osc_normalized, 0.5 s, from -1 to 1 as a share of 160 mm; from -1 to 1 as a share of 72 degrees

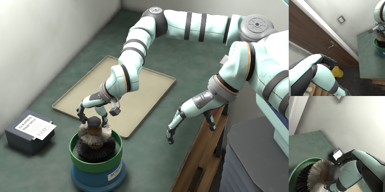R 566 -185 228, -1 -1 -100, 81 -58 0, 47, tips 12 9 105, 17 69 105, 3 69 105. L 407 137 445, 0 0 -100, -100 0 0, 81, tips 13 10 103, 18 -89 104, 3 -90 105. Base. Camera 721 784 1147, -23 -73 -64, -95 30 0

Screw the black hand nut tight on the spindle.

[-0.018, -0.003, 0.000, 0.010, 0.006, 0.818, -0.16, 0.000, 0.000, 0.000, 0.000, 0.000, 0.000, 0.000, 0.000, 0.000, -0.002, -0.004, 0.001, 0.000, 0.000, 0.000, -1.00, 0.000, 0.000, 0.000, 0.000, 0.000, 0.000, 0.000, 0.000, 0.000, 0.000, 0.000, 0.000]
